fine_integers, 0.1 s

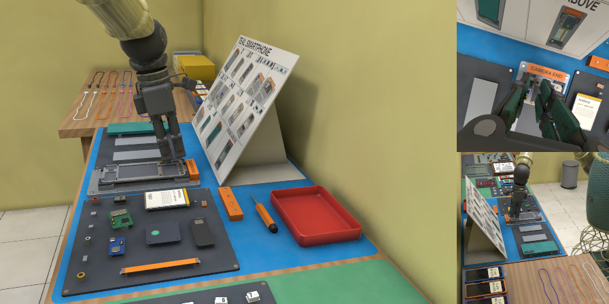R 703 78 57, 19 -1 -98, -7 -100 0, 20. Camera 603 -649 359, 28 88 -39, 96 -29 2
70347,7816,5660,31225,-1141,2980,2044

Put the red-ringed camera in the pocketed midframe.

66633,5169,6339,31136,-1276,3656,2041
